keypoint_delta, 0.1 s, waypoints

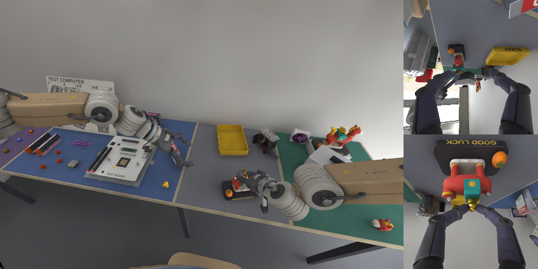R 170 532 318, -13 69 71, -99 -6 -13, 12, tips 0 -12 145, 0 17 146. L -45 458 359, 66 74 9, -13 -1 99, 72, tips 0 45 146, 0 -44 147. Base. Camera 659, 0 71 71, 100 0 0

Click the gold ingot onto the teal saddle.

R499500500489503494513505497t500504499i500491497 L501500500499500504500500495t500500500i500499500 B500500500
